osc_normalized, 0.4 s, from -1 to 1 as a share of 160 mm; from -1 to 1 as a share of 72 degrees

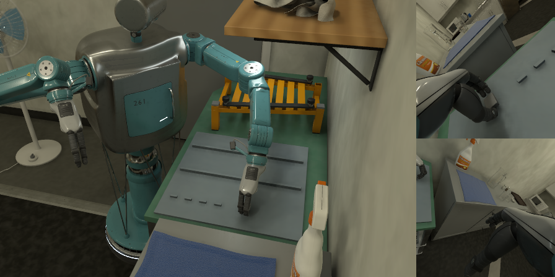R 401 -340 262, 0 0 -100, 98 -21 0, 96, tips 15 -12 123, 21 106 124, 4 106 125. L 663 51 33, 0 0 -100, -64 77 0, 37, tips 15 -21 124, 24 -73 126, 7 -73 125. Base. Camera 1270 -514 852, -68 47 -57, 58 82 -1

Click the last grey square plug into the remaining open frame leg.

[0.000, 0.000, 0.000, 0.000, 0.000, 0.000, -1.00, 0.000, 0.000, 0.000, 0.000, 0.000, 0.000, 0.000, 0.000, 0.000, 0.000, -0.003, -0.014, 0.000, 0.000, 0.006, 0.35, 0.000, -0.032, 0.000, 0.000, 0.038, 0.000, 0.000, 0.032, 0.000, 0.000, 0.000, 0.000]
